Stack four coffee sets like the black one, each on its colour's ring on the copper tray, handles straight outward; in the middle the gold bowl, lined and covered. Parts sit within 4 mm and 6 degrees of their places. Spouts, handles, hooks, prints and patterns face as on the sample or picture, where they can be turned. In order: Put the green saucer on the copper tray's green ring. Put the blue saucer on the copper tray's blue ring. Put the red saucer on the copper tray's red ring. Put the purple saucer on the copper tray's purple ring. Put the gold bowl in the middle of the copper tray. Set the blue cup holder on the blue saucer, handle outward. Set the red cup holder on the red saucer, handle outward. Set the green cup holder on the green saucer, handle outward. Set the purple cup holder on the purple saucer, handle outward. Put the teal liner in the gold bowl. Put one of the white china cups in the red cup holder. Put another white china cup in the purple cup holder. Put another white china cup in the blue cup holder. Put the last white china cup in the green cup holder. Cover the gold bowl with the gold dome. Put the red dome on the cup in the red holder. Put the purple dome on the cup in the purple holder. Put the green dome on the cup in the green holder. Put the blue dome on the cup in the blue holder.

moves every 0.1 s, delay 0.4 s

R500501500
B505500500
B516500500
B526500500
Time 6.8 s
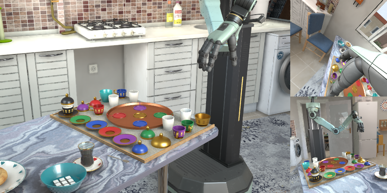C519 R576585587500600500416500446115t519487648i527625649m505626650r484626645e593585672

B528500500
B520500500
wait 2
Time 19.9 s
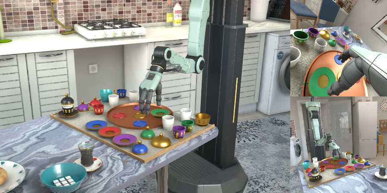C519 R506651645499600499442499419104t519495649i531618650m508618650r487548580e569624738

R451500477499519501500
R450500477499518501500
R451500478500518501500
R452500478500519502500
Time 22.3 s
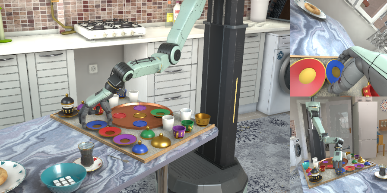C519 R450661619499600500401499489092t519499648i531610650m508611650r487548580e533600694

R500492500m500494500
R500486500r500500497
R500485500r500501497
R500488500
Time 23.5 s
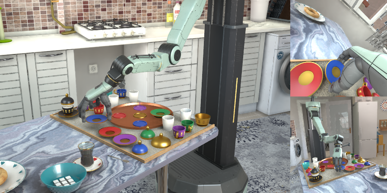C519 R450653619499600500401499489091t519501649i531611650m508612650r487550568e534600695

R538500507500498500500
R543501508500498500500
R546501508500498500500
R547501508500498499500
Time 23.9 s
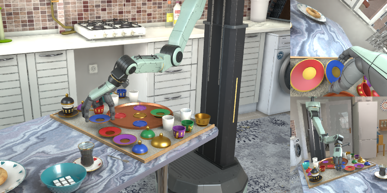C519 R457653621498600500401498487091t519501649i531611650m508612650r487551567e539605698

R547501508501498499500
R545503508501498499500
R542504507500498499500
R533506506500498499500
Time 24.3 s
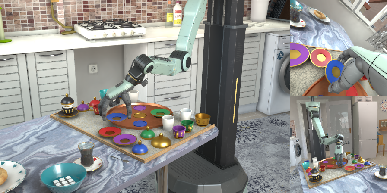C519 R477653624498600499401498484091t519501649i531611650m508612650r487551567e551613707

R522509504
R511512502
R503514500t501507500i500496500m500496500
R500511499t500502500i500499500m500499500
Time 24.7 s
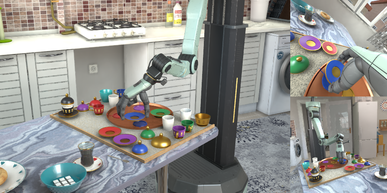C519 R495654627498600499402498481091t519501649i531611650m508612650r487551567e560618714

R500507500500499500500t500499500i500501500m500501500
hold
Ri500501500m500501500
Rt500499500i500501500m500501500
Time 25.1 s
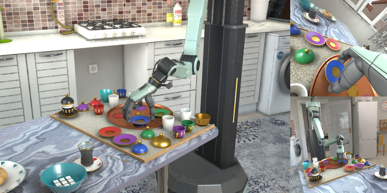C519 R498659628499600499402499481091t520500649i531611650m508612650r487551567e562619716

Rt500498500i500502500m500502500
hold
R499499500i500502500m500503500r500499503
R499496500t500499500i500502500r500499506
R500490500t500499500i500502500m500502500r500499506
R499484498t500498500i500502500m500502500r500499507
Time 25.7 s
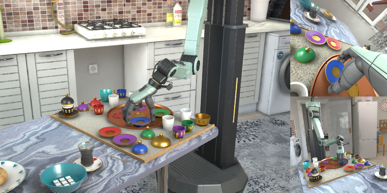C519 R498660628499600499402499480097t519498649i531614650m508614650r487551567e562619716

R489484490500497500500t500498500i500502500r500499506
R478488482500493500500r500498505
R469492474500489500500r500499503
R463495469500487500500
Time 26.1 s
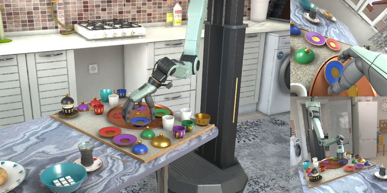C519 R498656628499600499402499480101t519496649i531616650m508616650r487550573e561619715

R461497468500487500500
R461498468500487501500
R464500471499487501500
R470502475499487500500
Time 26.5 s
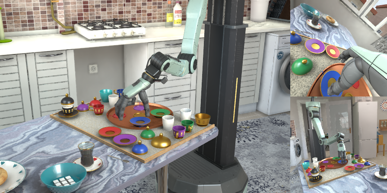C519 R487651619499600500405499468104t519495649i531618650m508618650r487548579e553613706

R479505483499489500500
R488507490498491501500
R496506495
hold
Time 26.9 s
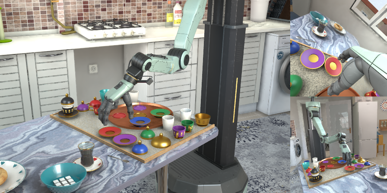C519 R471650606499600500414500449104t519495649i531618650m508618650r487548579e541604695

R500501500
R500502501500500500500
R500503501
R500510500
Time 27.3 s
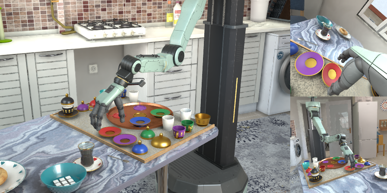C519 R466652601499600499420499441104t519495649i531618650m508618650r487548579e538602694

R500517500
R500519500
R501516501i500499500m500499500
R503509502t500501500i499500500
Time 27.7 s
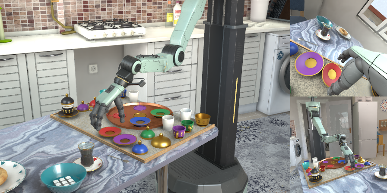C519 R466652602499600499420499441104t519495649i531618650m508618650r487548579e538602694

R504504503t500505501i499498500m500498500r500500499
R503502502t500501500r500500501
R502503502t500502500i500499500r500500499
R501503501t500505501i500498501m500497500r500500497
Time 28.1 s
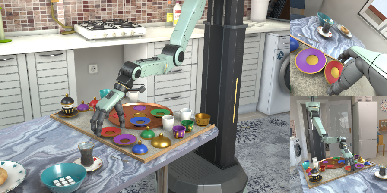C519 R467659602499600499420499441103t519495649i531617650m508617650r487548579e539603695

R501503500t500509501i500496501m500495500
Rt500498500i501500500m500499500r500500501
R500502500t500494499i501498499r500500503
Ri500495499
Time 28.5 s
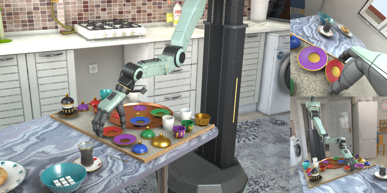C519 R468660603499600499420499441099t519497649i530616650m508616650r487548579e539604696

Rt500496499i500491499
R500499500t500501500i500502500m500498500
R500497500t500507501i500502501m500495500r500500498
R500491500t501513502i500500501m500493500r500500496
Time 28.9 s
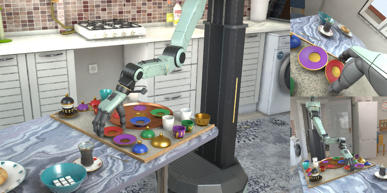C519 R468661603499600499420499441098t519497649i531614650m508614650r487548579e540604696

R500487500t501511501
R500486500r500500496
R500489500t500503500i500498500m500498500r500500497
R500494500t499491498i500503499r500500504
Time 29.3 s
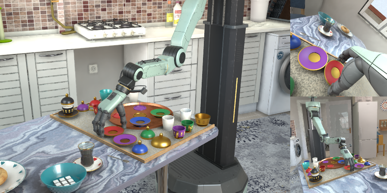C519 R468659603499600499420499441094t519499650i531612651m508611650r487549579e540604696

Rt499494498i500500499
Rt500497498i500498499
Rt500503500i500496500m500499500
Rt500501500i500499500
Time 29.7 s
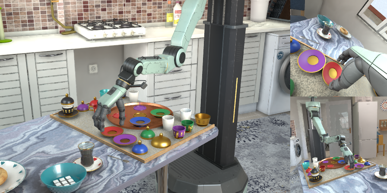C519 R468653603499600499420498441081t520508650i531608651m508607650r487549574e539604696

Rt500503500i500499500m500498499
Rt500499500i500502500m500502500
Rt500494500i500507500m500508500
Rt500490500i500511500m500512500
Rt500491500m500510500
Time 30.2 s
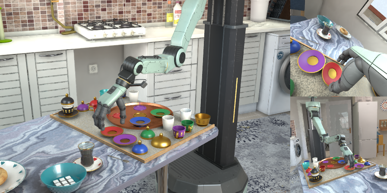C519 R468653603499600499420499441082t520505649i531607650m508605650r487549579e539604696

hold
hold
hold
hold
hold
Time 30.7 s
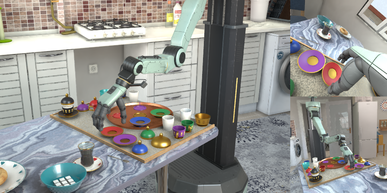C519 R468653603499600499420499441103t520495649i531617650m508617650r487549579e539604696

R500500500500505500500
R500500499500510500500
R500499499500513500500
R500498499500516500500
R500498499500517501500
R501499499501517500500
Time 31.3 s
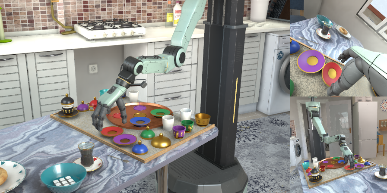C519 R468653603499600499417499445104t519494649i531618650m508618650r487549579e540603695

R501500499501514500500
R500499499500511500500
R500501500500506500500
hold
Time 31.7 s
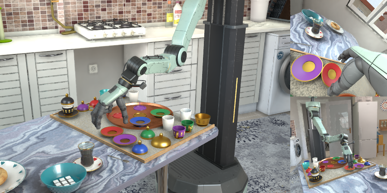C519 R468652603499600499406498467104t520494649i531618650m508618650r487549579e541600690

hold
hold
R500509499
R500518499
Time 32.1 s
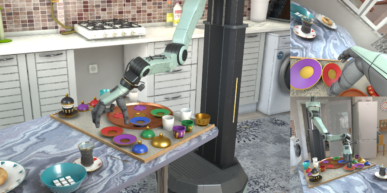C519 R468652602499600499402499480104t520494649i531618650m508618650r487549579e541599688

R500520500
R500517500t500502500i500498500m500499500
R500512500t500505500i500495500m500495500
R499506500t500508500i500492500m500492500
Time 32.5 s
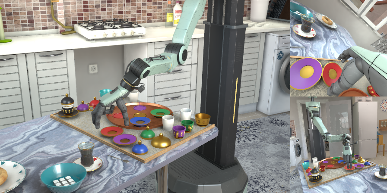C519 R468656602499600500402499480104t520494649i531618650m508618650r487549579e541598687

R499503500t500510500i500490500m500489500
Rt500504500i500495500m500495500
Rt500502500i500499500m500501500
R500501500t500507501i500499501m500500499r500500499
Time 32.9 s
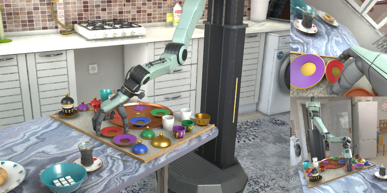C519 R468660602499600500402499480095t520499649i531613650m508613650r487549579e541598687

R500499500t500511502i500496501m500497500r500500496
R500497500t500512501i499494501m500495500
R500491500r500500496
R500486500r500500497
R500485500r500500497
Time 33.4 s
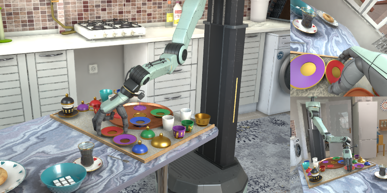C519 R468660602499600500402499480092t520501649i531612650m508611650r487549578e541598687

R500488500r500501497
R500494500t501510501r500501497
hold
Rr500501497
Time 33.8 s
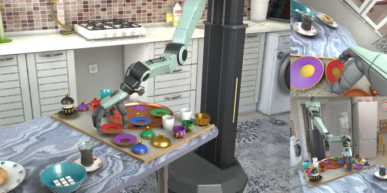C519 R468655602499600500402498480091t519501649i531611650m508611650r487549573e541599688

hold
hold
R500500505500496500500i500494500r500501498
R501500511500490500500
R502501518500486500500
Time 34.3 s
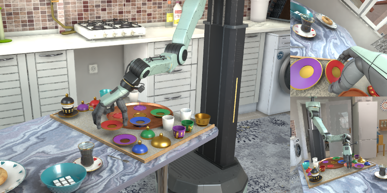C519 R468653602499600500402499480091t520501649i531611650m508611650r487550570e541599688

R502501523500484500500
R502501527500483500500
R502501529500482500500
R502501530500482500500
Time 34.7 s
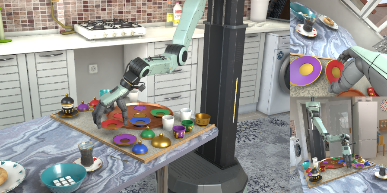C519 R469653606499600500405499470091t520501649i531611650m508611650r487551567e542604694

R502501530500482499500
R503501530500483499500
R503501529500483500500
R502501529500482500500
